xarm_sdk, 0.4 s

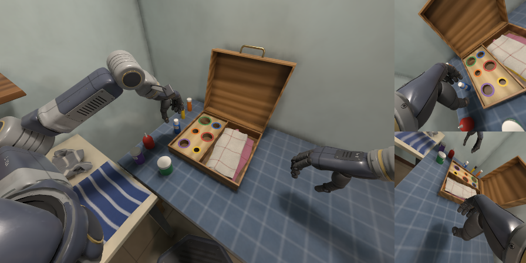R 337 -247 163, -1 0 -100, 57 82 0, 41, tips 15 19 124, 21 75 125, 4 75 125, -13 75 122, -27 78 109. L 505 191 188, 1 0 -100, -94 35 0, 52, tips 14 -13 124, 21 -80 126, 4 -80 125, -13 -80 122, -27 -83 109. Base. Head 11 46. Camera 112 16 531, 68 14 -72, 20 -98 0
right.set_servo_cartesian([336.8, -246.6, 163.1, -179.8, -0.2, 145.0])
right.set_gripper_position(364)
right.move_thumb(14.5, 18.7, 124.2)
right.move_index(21.0, 74.9, 125.2)
right.move_middle(4.0, 74.8, 125.4)
right.move_ring(-12.7, 75.3, 121.8)
right.move_little(-27.5, 77.6, 109.3)
left.set_servo_cartesian([505.4, 191.2, 187.6, -179.8, 0.2, -110.7])
left.set_gripper_position(461)
left.move_thumb(14.5, -13.2, 124.4)
left.move_index(21.2, -80.2, 125.7)
left.move_middle(3.7, -80.3, 125.2)
left.move_ring(-12.5, -80.3, 122.0)
left.move_little(-27.4, -82.7, 109.1)
base.move(0.0, 0.0, 0.0)
head.move(11.4, 45.9)

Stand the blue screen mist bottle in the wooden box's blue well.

right.set_servo_cartesian([336.8, -246.5, 163.1, -179.8, -0.2, 145.0])
right.set_gripper_position(366)
right.move_thumb(14.7, 18.7, 124.2)
right.move_index(21.0, 75.0, 125.2)
right.move_middle(4.1, 74.9, 125.4)
right.move_ring(-12.7, 75.4, 121.7)
right.move_little(-27.4, 77.5, 109.3)
left.set_servo_cartesian([546.0, 203.1, 180.0, -179.8, 0.2, -110.7])
left.move_thumb(14.6, -13.0, 124.4)
left.move_index(21.2, -80.4, 125.7)
left.move_middle(3.7, -80.4, 125.2)
left.move_ring(-12.5, -80.5, 122.0)
left.move_little(-27.6, -82.7, 109.1)
base.move(0.0, 0.1, 0.0)
